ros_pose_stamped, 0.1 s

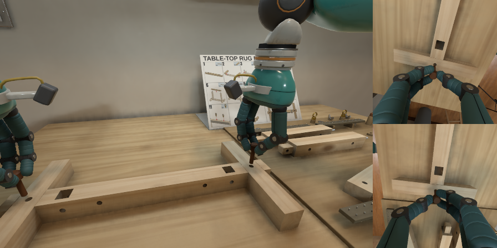R 447 -218 94, 3 0 -100, 98 18 3, 5, tips 0 -11 145, 12 10 146, -12 11 146. L 449 191 96, 6 3 -100, -98 -17 -6, 5, tips 0 11 145, 12 -9 146, -12 -12 146. Base. Head -13 22. Camera 198 -20 258, 90 -20 -38, -22 -98 0
right_pose: {position: {x: 0.4473, y: -0.2177, z: 0.0939}, orientation: {x: 0.640, y: 0.768, z: 0.011, w: 0.010}}
right_gripper: {position: 0.0046}
right_thumb: {thumb_x: 0.0000, thumb_y: -0.0109, thumb_z: 0.1450}
right_index: {index_x: 0.0115, index_y: 0.0104, index_z: 0.1461}
right_middle: {middle_x: -0.0115, middle_y: 0.0111, middle_z: 0.1463}
left_pose: {position: {x: 0.4486, y: 0.1907, z: 0.0961}, orientation: {x: -0.764, y: 0.644, z: -0.012, w: 0.030}}
left_gripper: {position: 0.0045}
left_thumb: {thumb_x: 0.0000, thumb_y: 0.0112, thumb_z: 0.1448}
left_index: {index_x: 0.0115, index_y: -0.0093, index_z: 0.1457}
left_middle: {middle_x: -0.0115, middle_y: -0.0117, middle_z: 0.1463}
base: {forward: 0.0000, left: 0.0000, turn_left: 0.000}
head: {pan: -0.220, tilt: 0.390}

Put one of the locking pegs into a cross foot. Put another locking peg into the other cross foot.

right_pose: {position: {x: 0.4479, y: -0.2199, z: 0.0889}, orientation: {x: 0.640, y: 0.768, z: 0.013, w: 0.014}}
right_gripper: {position: 0.0000}
right_thumb: {thumb_x: 0.0000, thumb_y: -0.0012, thumb_z: 0.1410}
right_index: {index_x: 0.0115, index_y: 0.0044, index_z: 0.1441}
right_middle: {middle_x: -0.0115, middle_y: 0.0038, middle_z: 0.1437}
left_pose: {position: {x: 0.4483, y: 0.1897, z: 0.0911}, orientation: {x: -0.764, y: 0.644, z: -0.010, w: 0.024}}
left_gripper: {position: 0.0000}
left_thumb: {thumb_x: 0.0000, thumb_y: 0.0021, thumb_z: 0.1409}
left_index: {index_x: 0.0115, index_y: -0.0053, index_z: 0.1447}
left_middle: {middle_x: -0.0115, middle_y: -0.0016, middle_z: 0.1413}
base: {forward: 0.0000, left: -0.0003, turn_left: 0.000}
